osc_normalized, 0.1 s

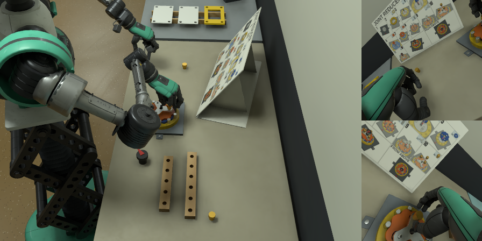R 410 -45 80, 2 -2 -100, 86 -50 3, 28, tips 16 25 125, 24 68 125, 6 68 125, -10 41 65, -22 39 59. L 396 257 100, 1 0 -100, -94 34 -1, 11, tips 17 -28 106, 17 -66 108, 6 -44 74, -10 -40 66, -21 -39 59. Base. Camera 141 -1041 1051, 21 67 -72, 95 -30 0

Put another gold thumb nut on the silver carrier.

[0.000, 0.000, 0.015, 0.000, 0.000, 0.000, 0.37, -0.001, -0.009, 0.002, 0.000, 0.007, 0.003, 0.000, 0.006, 0.000, 0.000, 0.000, 0.000, 0.000, 0.000, 0.000, 0.000, 0.000, 0.000, 0.000, 0.000, 0.000, 0.77, 0.000, 0.000, 0.000, 0.000, 0.000, 0.000, 0.000, 0.000, 0.000, 0.000, 0.000, 0.000, 0.000, 0.000, 0.000, 0.000, 0.000, 0.000]
